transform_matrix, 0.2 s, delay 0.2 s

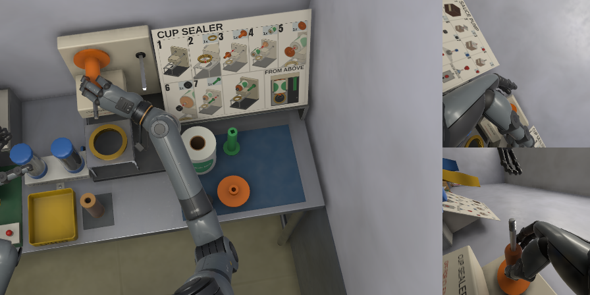R 718 -208 1058, 91 24 -35, 15 60 79, 46, tips 17 15 124, 26 77 124, 6 78 124, -13 40 66. L 562 8 1204, 28 -95 16, -96 -27 9, 96, tips 17 13 122, 29 -106 123, 6 -107 125, -18 -107 121. Base. Camera 15 -227 2228, 32 -16 -93, -44 -90 1
right matrix: -0.397 0.151 0.905 0.718 0.766 0.597 0.236 -0.208 -0.505 0.787 -0.353 1.058; gripper: 0.046; thumb: 0.017 0.015 0.124; index: 0.026 0.077 0.124; middle: 0.006 0.078 0.124; ring: -0.013 0.040 0.066
left matrix: 0.040 -0.960 0.277 0.562 0.179 -0.266 -0.947 0.008 0.983 0.088 0.162 1.204; gripper: 0.096; thumb: 0.017 0.013 0.122; index: 0.029 -0.106 0.123; middle: 0.006 -0.107 0.125; ring: -0.018 -0.107 0.121
base: 0.000 0.000 0.000

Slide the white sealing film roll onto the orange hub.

right matrix: -0.390 0.157 0.907 0.680 0.770 0.596 0.228 -0.218 -0.505 0.787 -0.353 1.073; middle: 0.006 0.079 0.124; ring: -0.013 0.041 0.067
left matrix: 0.040 -0.960 0.277 0.562 0.179 -0.266 -0.947 0.008 0.983 0.087 0.161 1.204
